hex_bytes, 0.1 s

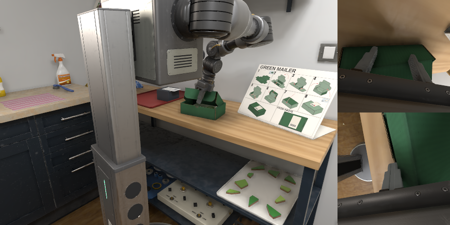R 156 335 1141, -28 95 15, 60 5 80, 0. L 223 373 1276, 15 90 -41, 75 -37 -55, 69. Base. Camera 429, -1 33 94, 100 3 0

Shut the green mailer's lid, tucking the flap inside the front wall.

7DD7ED8107CA7FB7D4DD18008008008008008005F6800800800
